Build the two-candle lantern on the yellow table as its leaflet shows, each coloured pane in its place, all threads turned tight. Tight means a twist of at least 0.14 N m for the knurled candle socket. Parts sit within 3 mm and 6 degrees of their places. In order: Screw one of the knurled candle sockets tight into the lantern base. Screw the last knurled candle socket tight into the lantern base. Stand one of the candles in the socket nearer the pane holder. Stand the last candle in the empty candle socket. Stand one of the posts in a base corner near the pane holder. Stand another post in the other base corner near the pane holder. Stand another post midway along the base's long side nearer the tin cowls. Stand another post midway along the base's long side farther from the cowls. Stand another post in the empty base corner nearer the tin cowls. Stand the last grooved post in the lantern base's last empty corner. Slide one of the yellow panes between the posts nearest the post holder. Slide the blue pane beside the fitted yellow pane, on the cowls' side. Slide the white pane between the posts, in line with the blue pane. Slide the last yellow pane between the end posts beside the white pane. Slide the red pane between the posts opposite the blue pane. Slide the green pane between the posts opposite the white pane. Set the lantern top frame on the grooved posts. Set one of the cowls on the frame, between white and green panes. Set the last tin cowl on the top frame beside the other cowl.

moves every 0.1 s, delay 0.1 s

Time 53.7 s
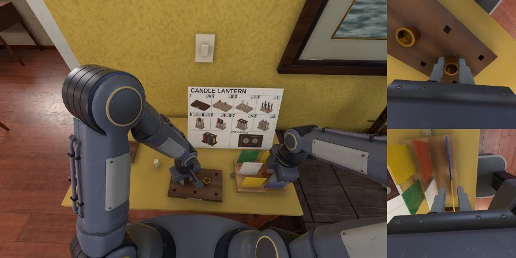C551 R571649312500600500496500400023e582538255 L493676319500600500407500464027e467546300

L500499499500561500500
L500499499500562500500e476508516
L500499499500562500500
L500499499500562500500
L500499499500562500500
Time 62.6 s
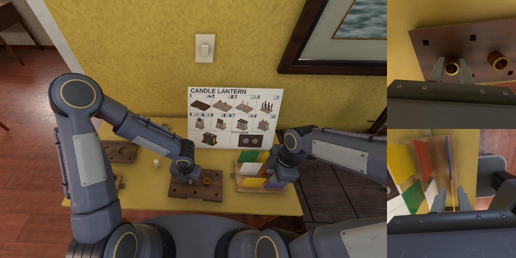C551 R571649312500600500496500400023e582538255 L493677319500600501592500462027e436565320

L499500499499515500500
hold
L499500499500500500500
hold
L500500499500496500500
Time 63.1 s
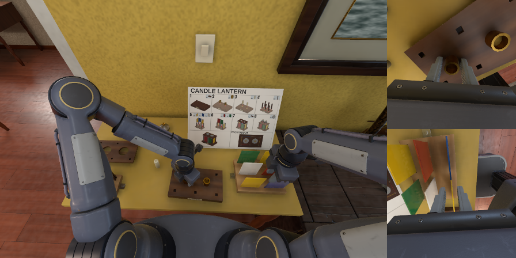C551 R571649312500600500496500400023e582538255 L493677319500600500574500433035e433568322

L500499499500475500500
L500499499500452500500
L500499499500440500500
L500500499500438500500
L499500500500438500500
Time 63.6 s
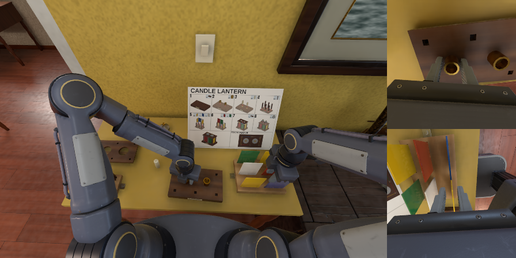C551 R571649312500600500496500400023e582538255 L493677319500600500599500483035e437564320

L499499500500438500500
L500499499500437500500e512490492
L500499499500437500500
L499500499500438500500
L499499499500437500500
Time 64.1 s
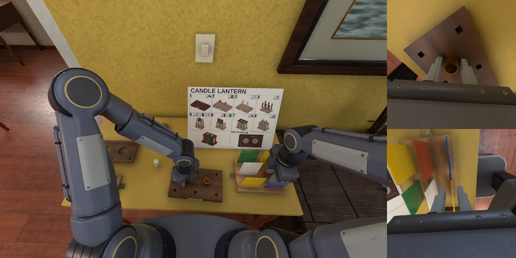C551 R571649312500600500496500400023e582538255 L493677319500600500567500574035e443558315

L500499499500437500500
L500499499500437500500
L500500499499438500500
L499500499500438500500
L499500500500438500500
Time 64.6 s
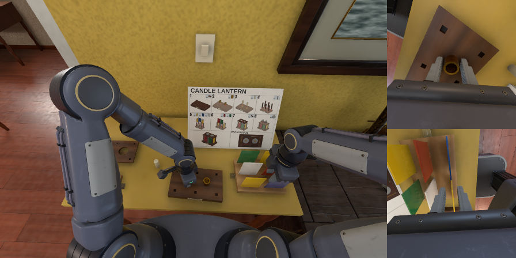C551 R571649312500600500496500400023e582538255 L493677319500600500452500588035e453552310

L500499499500437500500
L500499499500438500500
L499499499500438500500
L499500499500438500500e517496489
L499500499500439500500
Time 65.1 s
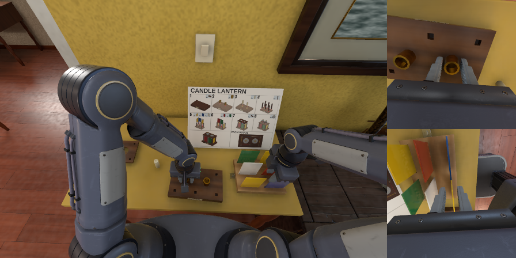C551 R571649312500600500496500400023e582538255 L493677319500600500400500495035e463548303

L500499499500438500500
L500499499500438500500
L499500499500439500500
L499500499500439500500
L499499499500438500500
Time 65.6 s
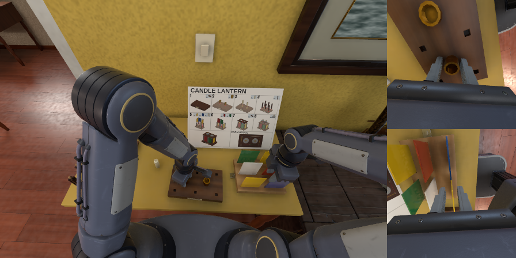C551 R571649312500600500496500400023e582538255 L493677319500600500461500408035e473546296

L499499500500439500500
L499500500500438500500e519501488
L500500499501442500486
L500500499500463500500
L499499499500485500500
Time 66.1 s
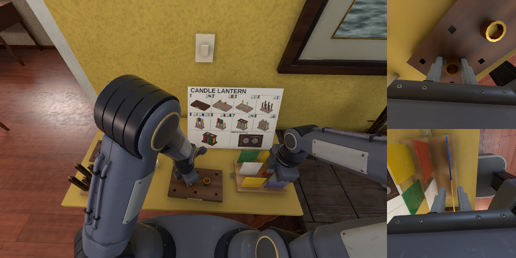C551 R571649312500600500496500400023e582538255 L493677319500600500564500423035e483546290

hold
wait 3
L499500499500500500492
hold
hold
L499500499500525500500
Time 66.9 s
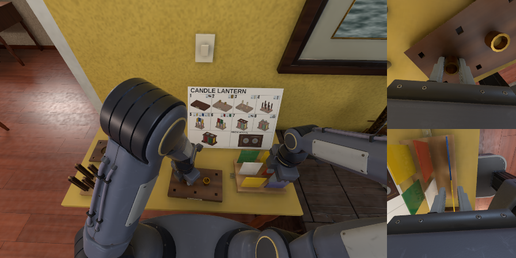C551 R571649312500600500496500400023e582538255 L493677319500600500574500433027e485546289

L499500499500549500500
L499500499500560500500e479498515
L499500499500560500500
L499500499500561500500
L499500499500561500500
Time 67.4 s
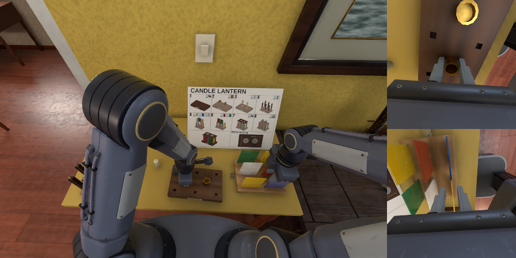C551 R571649312500600500496500400023e582538255 L493677319500600500493500400027e477546294

L499500499500560500500
L499500500500561499500
L499500500500560499500e477504515
L500500500500562500500
L500500500500561500500
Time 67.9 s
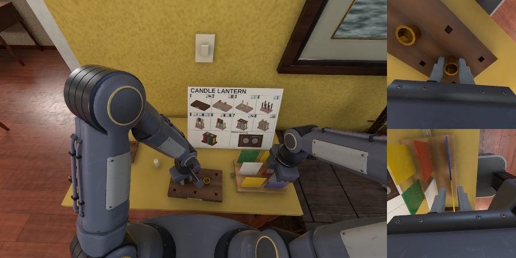C551 R571649312500600500496500400023e582538255 L493677319500600500408500461027e467547300

L500500500500560499500
L500500500500562499500
L500500500500560499500
L500500500500560499500
L501500499500562499500e479511514
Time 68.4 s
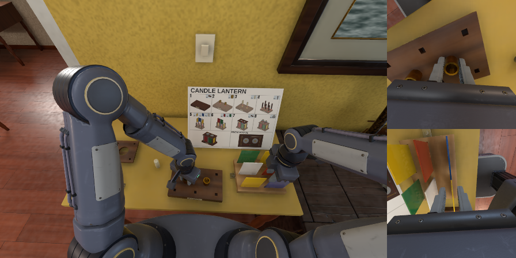C551 R571649312500600500496500400023e582538255 L493677319500600500423500564027e457550307

L501500499500561499500
L501500499500560499500
L501500499500560499500
L501500499500561499500
L501500498500562500500
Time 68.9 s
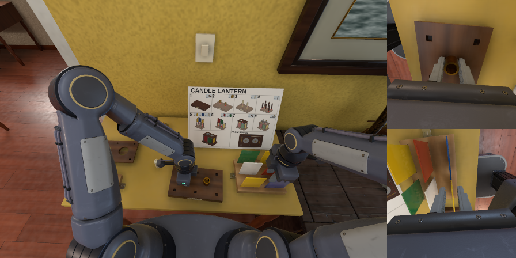C551 R571649312500600500496500400023e582538255 L493677319500600500522500598027e447555313

L501500498500562500500
L500500498499560500500
L500500498499562500500
L500500498499562500500e484515511
L500500498500560500500
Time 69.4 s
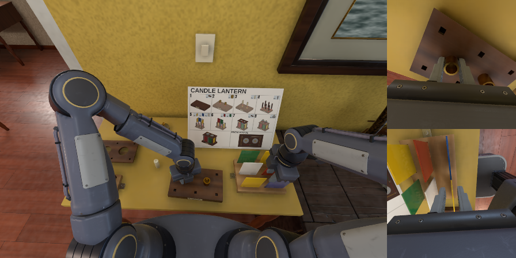C551 R571649312500600500496500400023e582538255 L493677319500600500597500523027e440561318

L499500498500560500500
L499500498500561500500
L499500499500551500500
L499500499500541500500
L499500499500531500500
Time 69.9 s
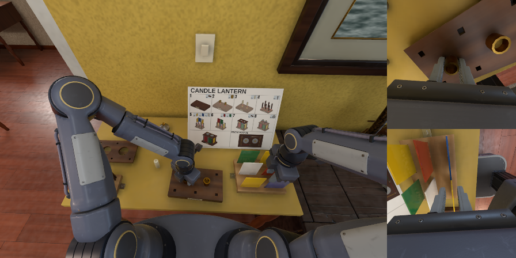C551 R571649312500600500496500400023e582538255 L493677319500600500572500430027e434567321

L499500499500521500500
L499500499500512500500
hold
L500500499500502500500
hold
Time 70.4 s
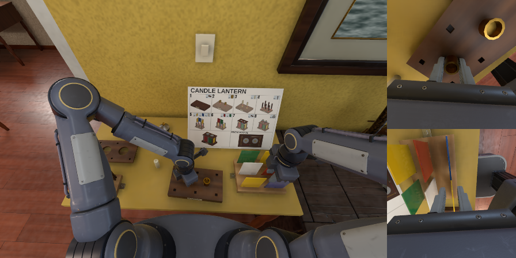C551 R571649312500600500496500400023e582538255 L493677319500600500552500415028e432569322

L500500499500501500510
hold
hold
hold
hold
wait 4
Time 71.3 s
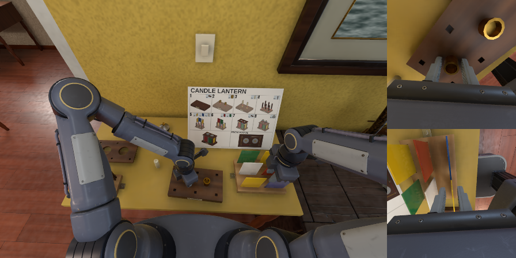C551 R571649312500600500496500400023e582538255 L493677319500600500552500414038e433569322

hold
L500491500
L500481501500497500500e492492492
L498469506500489500500
L496463512500478500500
L494467520500466500500
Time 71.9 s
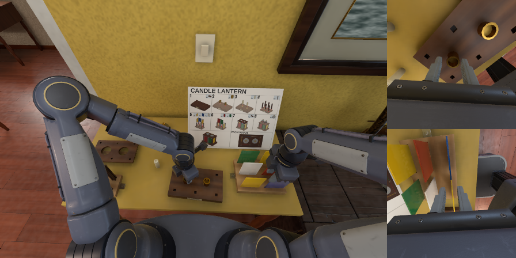C551 R571649312500600500496500400023e582538255 L493668321500600500560500420038e430566319

L492478526500457500500
L490489532499452500500
L490496535500449500500
L489499537500448501500
L489499538500448501500
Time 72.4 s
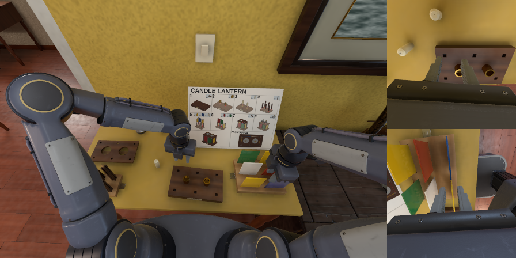C551 R571649312500600500496500400023e582538255 L489660336500600500599500490038e427559312

L490500536500448500500
L491500532501452500500
L492501526501458500500
L494502518500467500500e504504505
L496507511500479500500e503506506
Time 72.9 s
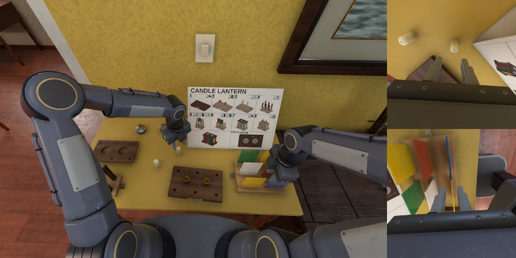C551 R571649312500600500496500400023e582538255 L484661353500600500573500568038e431559313

L498511505501490500500e503506507
L500508501
L500502499
hold
hold
